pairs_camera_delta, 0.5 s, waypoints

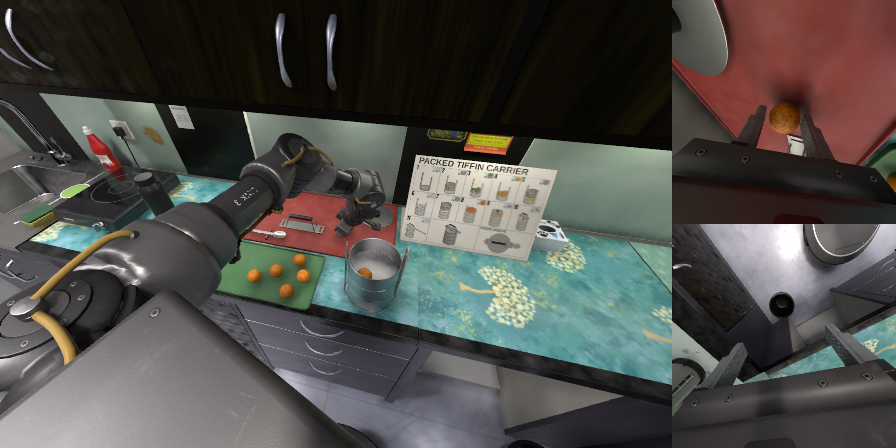R 605 318 156, 0 72 69, -84 -38 39, 110. L 24 14 898, -23 30 93, -55 75 -38, 48. Base. Head 33 44. Camera 664, 0 -72 -69

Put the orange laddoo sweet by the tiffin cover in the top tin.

R: position x=+0 y=+0 z=+0 rotation rx=+0.0 ry=+0.0 rz=+0.0 | L: position x=-5 y=-6 z=+0 rotation rx=-24.1 ry=+23.3 rz=-7.8 | base forward=+0 left=+0 turn_left=+0.0
